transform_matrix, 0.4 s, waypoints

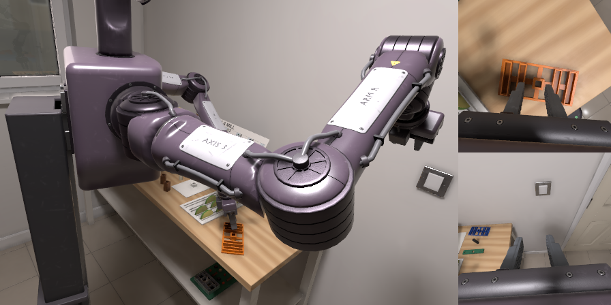R 618 -365 528, 75 23 -62, 30 -96 0, 37. L 439 21 68, 25 -11 -96, -44 -90 -1, 32. Base. Camera -41 -695 721, 47 79 -40, 88 -47 10
right matrix: 0.591 0.296 0.750 0.618 0.182 -0.955 0.233 -0.365 0.786 -0.001 -0.619 0.528; gripper: 0.037
left matrix: 0.865 -0.436 0.249 0.439 -0.423 -0.900 -0.106 0.021 0.270 -0.014 -0.963 0.068; gripper: 0.032
base: 0.000 0.000 0.000

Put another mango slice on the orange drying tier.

right matrix: 0.592 0.296 0.750 0.618 0.182 -0.955 0.233 -0.364 0.785 -0.002 -0.619 0.529
left matrix: 0.876 -0.037 0.481 0.447 -0.052 -0.999 0.017 0.162 0.479 -0.040 -0.877 0.084; gripper: 0.017
